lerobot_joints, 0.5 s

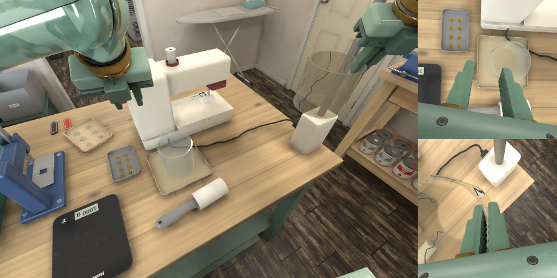R joints 116 78 -83 114 -138 125 8, 431 -429 362, 37 -14 -92, -32 -95 1, 5. L joints 101 21 -78 105 116 -126 -51, 494 56 318, 46 4 -88, 7 -100 -1, 30. Torso joints 394. Base. Head -14 46. Camera 126 -22 552, 67 -17 -72, -25 -97 0
{"right_j1.pos": 116.4, "right_j2.pos": 78.1, "right_j3.pos": -83.2, "right_j4.pos": 113.7, "right_j5.pos": -138.2, "right_j6.pos": 125.4, "right_j7.pos": 7.9, "right_grip.pos": 4, "left_j1.pos": 101.3, "left_j2.pos": 21.1, "left_j3.pos": -77.8, "left_j4.pos": 105.1, "left_j5.pos": 116.3, "left_j6.pos": -126.2, "left_j7.pos": -51.3, "left_grip.pos": 27, "t1.pos": 393.8, "forward.pos": 0.0, "left.pos": 0.0, "turn_left.pos": 0.0, "pan.pos": -14.3, "tilt.pos": 45.9}

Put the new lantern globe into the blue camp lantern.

{"right_j1.pos": 116.4, "right_j2.pos": 78.2, "right_j3.pos": -83.1, "right_j4.pos": 113.7, "right_j5.pos": -138.0, "right_j6.pos": 125.4, "right_j7.pos": 7.9, "right_grip.pos": 0, "left_j1.pos": 101.3, "left_j2.pos": 21.1, "left_j3.pos": -77.8, "left_j4.pos": 105.2, "left_j5.pos": 116.3, "left_j6.pos": -126.2, "left_j7.pos": -51.3, "left_grip.pos": 27, "t1.pos": 393.9, "forward.pos": 1.4, "left.pos": -11.2, "turn_left.pos": -0.4, "pan.pos": -14.2, "tilt.pos": 45.9}
